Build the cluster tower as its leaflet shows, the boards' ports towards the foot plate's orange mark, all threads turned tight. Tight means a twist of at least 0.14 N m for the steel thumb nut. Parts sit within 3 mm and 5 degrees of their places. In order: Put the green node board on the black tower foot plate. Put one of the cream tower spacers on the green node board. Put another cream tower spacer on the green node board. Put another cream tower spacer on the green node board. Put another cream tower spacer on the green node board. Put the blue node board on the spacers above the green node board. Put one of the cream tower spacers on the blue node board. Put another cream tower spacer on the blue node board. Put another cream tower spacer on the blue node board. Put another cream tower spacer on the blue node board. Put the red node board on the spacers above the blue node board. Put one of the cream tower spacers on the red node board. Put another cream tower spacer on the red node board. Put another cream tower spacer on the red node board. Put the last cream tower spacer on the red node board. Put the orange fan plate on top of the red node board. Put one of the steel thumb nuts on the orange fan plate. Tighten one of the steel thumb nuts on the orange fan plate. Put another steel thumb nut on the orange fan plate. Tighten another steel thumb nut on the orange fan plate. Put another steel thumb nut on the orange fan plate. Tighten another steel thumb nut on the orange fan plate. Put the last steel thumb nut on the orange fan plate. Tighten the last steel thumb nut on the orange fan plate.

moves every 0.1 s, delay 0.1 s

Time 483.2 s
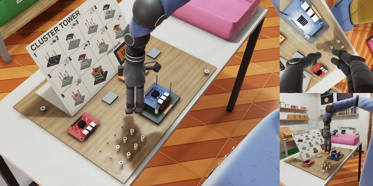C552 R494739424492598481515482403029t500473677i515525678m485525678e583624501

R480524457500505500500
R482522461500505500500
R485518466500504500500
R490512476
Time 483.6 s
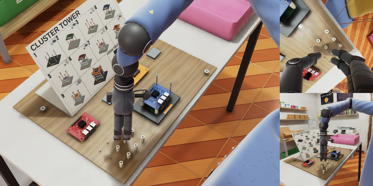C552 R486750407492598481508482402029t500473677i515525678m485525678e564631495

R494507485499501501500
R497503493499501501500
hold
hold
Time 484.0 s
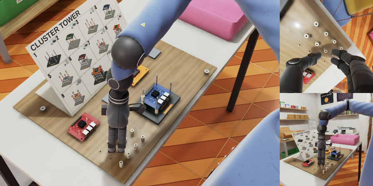C552 R483753402491598481506481402029t500473677i515525678m485525678e560633494

hold
hold
R500501499t500505500i500495500m500495500
R500504499
R500508498t500505500i500495500m500495500
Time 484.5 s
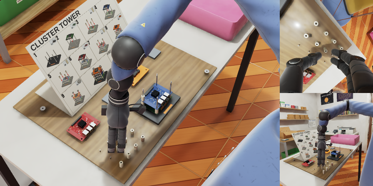C552 R483754402491598481506481402021t500477677i515521678m485521678e560634495

R499510498t500505500i500495500m500495500e497505500
R499511499t500505500i500495500m500495500
R500509499t500505500i500495500m500495500
R500506499t500505500i500494500m500495500
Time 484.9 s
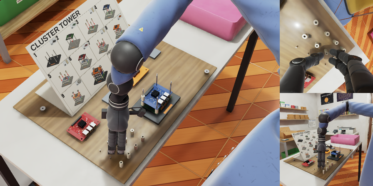C552 R483758402491598481506481402011t500483677i515516678m485517678e558636495

R500503499t500505500i500494500m500495500
Rt500505500i500494500m500495500
Rt500499500i500499500m500495500
Rt500499500m500495500
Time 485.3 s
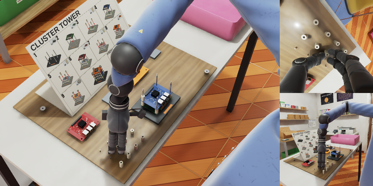C552 R483759402491598481506481402003t500486677i515513679m485511678e558637495

Rt500503499i500496498m500499499
Rt500507497i500494497m500498498
Rt500508497i500493497m500498498
R500497498
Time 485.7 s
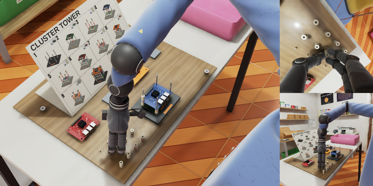C552 R483759402491598481506481402000t500487676i515513678m485508677e558637495

R500494499t500505498i500493498
R501488501
R503483504
R507478512500499500500
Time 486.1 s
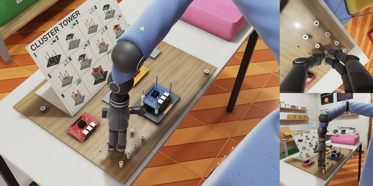C552 R484754404491598481506481402000t500488676i515513679m485507676e561634495

R512474521500498499500
R517472530500497499500e540482512
R519472536500497500500e546481512
R521472538501496500500
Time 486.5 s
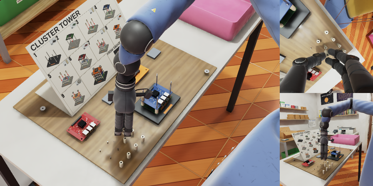C552 R491744415491598480510481402000t500488676i515513679m485507676e577627500

R522472539501496499500
R521472538500496499500
R521473539500497499500e548487506
R522477540500497499500e547488504
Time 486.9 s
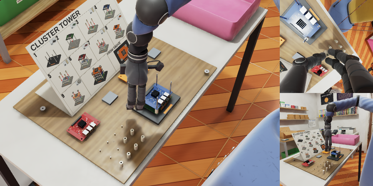C552 R500732433493598480515481403000t500488676i515513679m485507676e598620503

R522480540501496499500e545490504
R523486542501496500500e542497504
R523492543501497499500e540500504
R522496540500497499500e535502503
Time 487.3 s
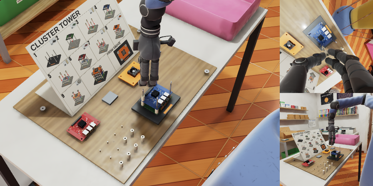C552 R510726451493598479520481404000t500488676i515513679m485507676e617618505

R519498534501497499500
R513499523
R508499514501499499500
R503499506
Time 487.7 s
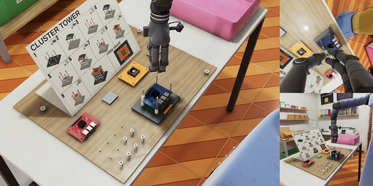C552 R517726463495598479523481405000t500488676i515513679m485507676e626619505

hold
hold
hold
hold
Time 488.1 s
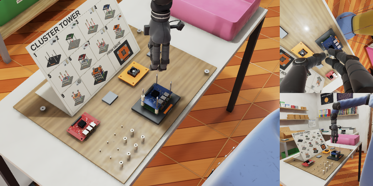C552 R517726463495598480523481404000t500488676i515513679m485507676e626619505

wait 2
R500501499499500500500
R500504499
R500507500498500499500
R500509500498500499500
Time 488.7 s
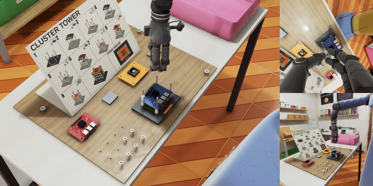C552 R517728463496597478523479405000t500488676i515513679m485507676e626621506

R499508499498500499500
R500506499t500504499i500492497
R500504498
R500502498
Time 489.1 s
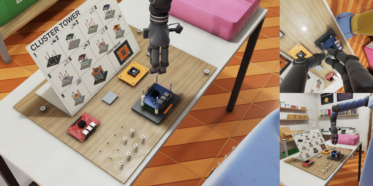C552 R517731463496597476523477405000t500488676i515513679m485507676e625623507

hold
R500500499
hold
hold
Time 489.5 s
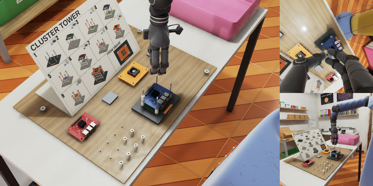C552 R517732463496597476523477405000t500488677i515513679m485507676e625623507

R500500499
R500503499
R500508498e499503501
R500514498
R500519499
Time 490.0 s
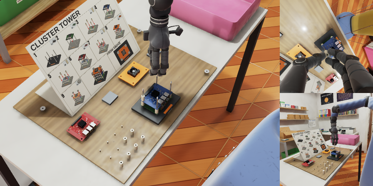C552 R517734463497597476523477405000t500488677i515513679m485507676e624625508

R500522499
R500520499
R500517499
R500510499
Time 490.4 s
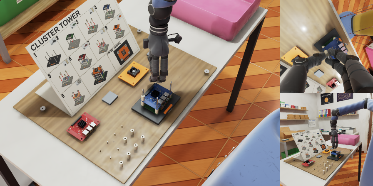C552 R517743463497597476523477405000t500488676i515513679m485507676e622630510

R500505499
R500501499
hold
hold
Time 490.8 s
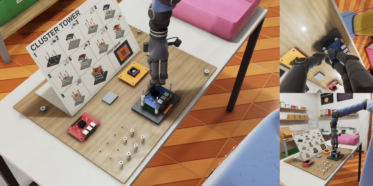C552 R517746463497597476523477405000t500488676i515513679m485507676e622631510

R500498499t500502499i500496498
R500497499t500500499i500499500
R500493499t500498500i500501500m500502500
R500488499t500497500i500503500m500503500
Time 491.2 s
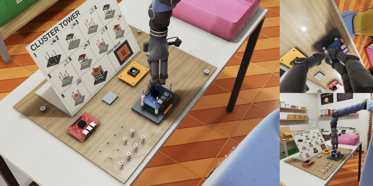C552 R517745463496597476523477405001t500487676i515514679m485507676e622631510

R500479499t500496500i500504499m500505500e504487495
R500470498t500493500i500507499m500509501
R498462496t500489500i500510499m500515501
R497460493i500508500m500513501
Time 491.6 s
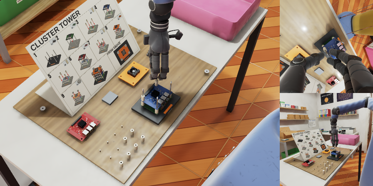C552 R517733463496597476522477405017t500479676i515521678m485516677e625624507

R494466485t500494500m500509501
R490475474e489484493
R485486462501500500500
R481494453
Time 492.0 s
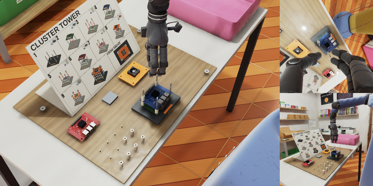C552 R513722453496597477522478405029t500473676i515525678m485525678e620617504

R480502450
R480507450e462502496
R481514451e460504496
R481519451500500501500
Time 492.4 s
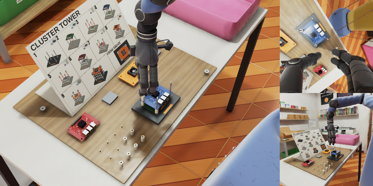C552 R504726433496597478522479405029t500473676i515525678m485525678e602616502

R482523453
R483526454500500501500
R482526454e453516492
R482527454500500501500e451515488
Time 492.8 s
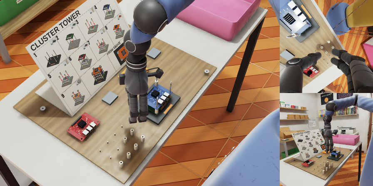C552 R497737413496598478523480405029t500473676i515525678m485525678e580621499

R482527453501500501500
R482526454
R484524459
R487521465
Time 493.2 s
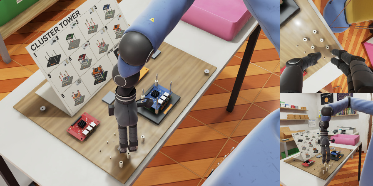C552 R488749393496598480523481405030t500473676i515525678m485525678e558628491

R491514475500500501500
R494508484e486505493
R497503492
hold
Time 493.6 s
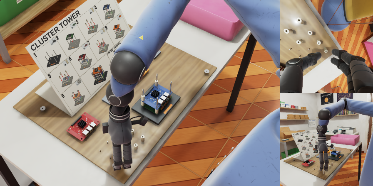C552 R486753387495598480523481404030t500473676i515525678m485525678e550631487

R500499499
hold
hold
R500501499t500505500i500495500m500496500
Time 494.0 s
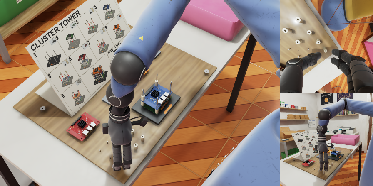C552 R486753387495598479523481405029t500473676i515525678m485525678e550631487

R500504499
R500508499t500505500i500494500m500496500
R500510499t500505500i500494500m500496500
R499511499t500505500i500495500m500496500
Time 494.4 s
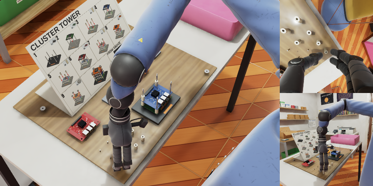C552 R486756387495598479523481405016t500480676i515518678m485520678e549633488

R499510499t500505500i500494500m500496500
R500506498t500505500i500494500m500496500
R500503498t500505500i500494500m500496500
R500501499t500505500i500494499m500496500
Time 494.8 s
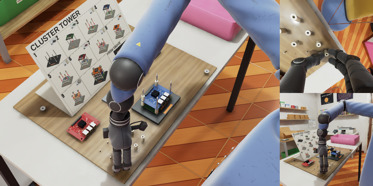C552 R486759387495598479523481405007t500485677i515513679m485516678e548636488

Rt500499500i500499499m500495500
Rm500495500
Rm500495500
Rm500495500
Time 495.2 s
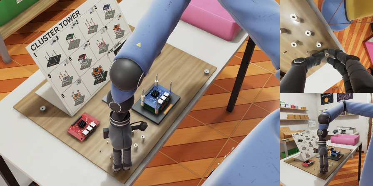C552 R486759387495598479523481405005t500484677i515513678m485510678e548636488

Rt500502499i500498499m500500499
R500497499t500504499i500497499m500500499
R500494499t500503499
R500488499
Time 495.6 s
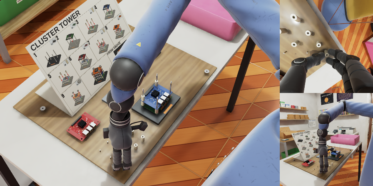C552 R486758387495598479523481405002t500486676i515513678m485509677e548635488

R501482501
R505477508e518483505
R510474516
R517474526
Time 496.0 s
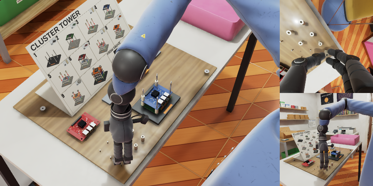C552 R489749391495598480523481405002t500486676i515513678m485509677e555629490

R521476534
R524478539t500503499i500496499m500499500e553488521
R524479541e555487519
R525479541t500504499e556489517
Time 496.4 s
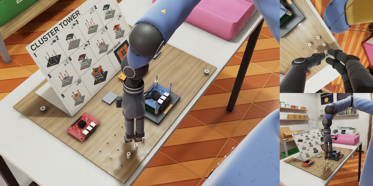C552 R498740407494598479523481405002t500486676i515512678m485508677e577623498

R525479541i500495498m500498499e556491515
R525480542e556492512
R525480541t500504499i500494498e555493509
R522481537t500504498e549494506
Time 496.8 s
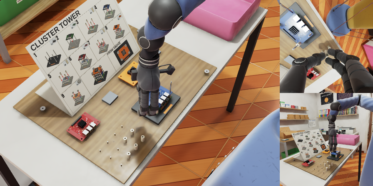C552 R510731426494598479523481405000t500487676i515512678m485507676e602619503

R519484531e541495504
R513489522
R507493513
R503496505
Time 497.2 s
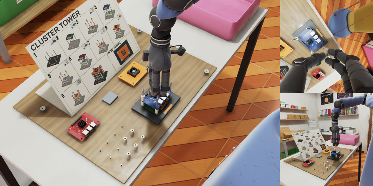C552 R516726436495598479523481405000t500487676i515513678m485507676e615618504

hold
hold
hold
hold
hold
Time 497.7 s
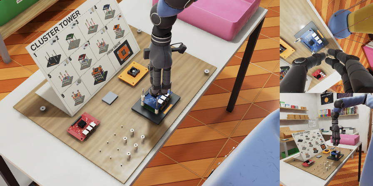C552 R517726437495598479523481405000t500487676i515513678m485507676e615617504

hold
R500501499
R500504499501500501500t500503499i500493497m500499500
R500507499
R500508499501500500500
R500508499
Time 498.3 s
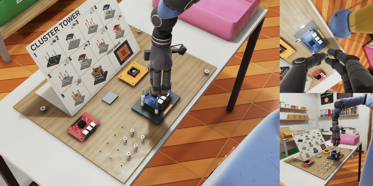C552 R517729437494598480523482404000t500487676i515512678m485506676e615619505

R500507498
R500504498
R500502498
hold
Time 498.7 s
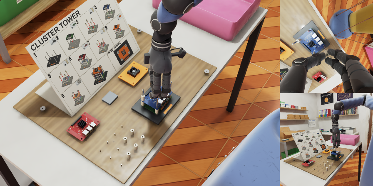C552 R517731437495598480523482404000t500487676i515512678m485506676e614620505

R500500499
hold
hold
R500500498
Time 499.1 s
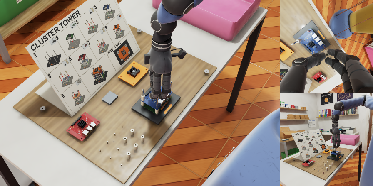C552 R517732437495598480523482404000t500487676i515512678m485506676e614620505

R500503498
R500508499
R500514499e498508503
R500519499e496511504
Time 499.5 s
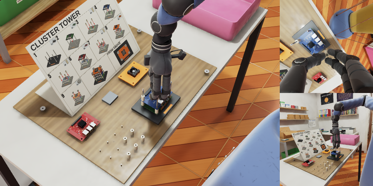C552 R517735437495598480523482404000t500487676i515512678m485506676e613622506

R500522499e495515506
R500521499e495516506
R500518499e497513505
R500511499
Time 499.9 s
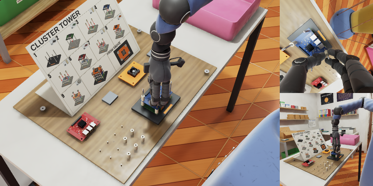C552 R517744437495598480523482404000t500487676i515512678m485506676e609628508

R500504499
R500500499
hold
hold
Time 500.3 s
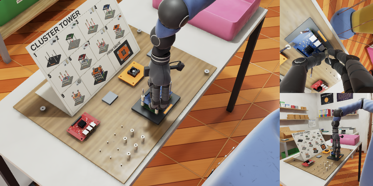C552 R517746437495598481523482404000t500487676i515512678m485506676e609629508

Rt500502500i500496499
R500497499t500499500i500499500
R500494499t500498500i500501500m500502500
R500489499t500497499i500503499m500503500
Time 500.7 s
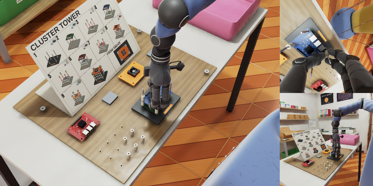C552 R517746437495598480523482404001t500486676i515513679m485506676e610628508

R500479499t500496500i500504499m500505500
R499470498t500492500i500508500m500511501
R497468495t500490500i500510500m500515501e507482493
R493473491t500492500m500513501e499483492
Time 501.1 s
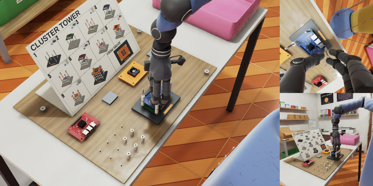C552 R517736437494598481523482404014t500480676i515519678m485514677e612622506

R485487484m500509501e484492495
R478503478e469502497
R471518473e456511498
R468526469499500500500e450516497
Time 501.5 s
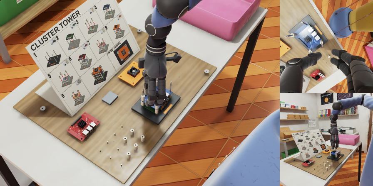C552 R509733430495598481523482404029t500474676i515525678m485525678e599620503

R468530466e448520495
R468529466e449521493
R471527469e454521492
R475523474e462519493
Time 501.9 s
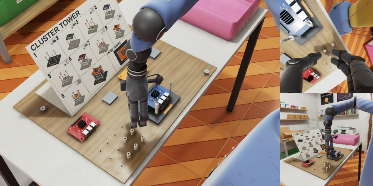C552 R496746417496598480523481405029t500474676i515525678m485525678e576628500

R482516481e474515495
R489509488e486510498
R495504495e496505500
R499501498
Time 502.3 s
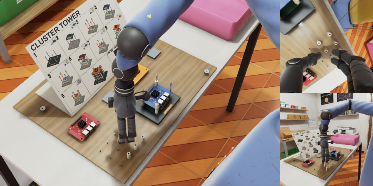C552 R489752410495598480523481405029t500474676i515525678m485525678e567632498

hold
hold
hold
R500501498t500504500i500496500m500496500
R500503499
